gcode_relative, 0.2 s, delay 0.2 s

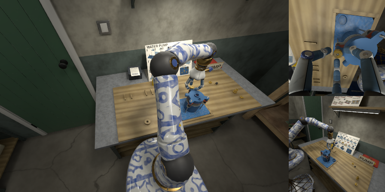R 447 -307 168, 1 -1 -100, -91 42 -1, 36, tips 0 -25 146, 24 14 146, -21 12 146. Base. Camera 14 131 704, 62 -17 -77, -26 -97 0

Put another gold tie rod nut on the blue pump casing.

G91 G1 X0.5 Y-0.2 Z14.3
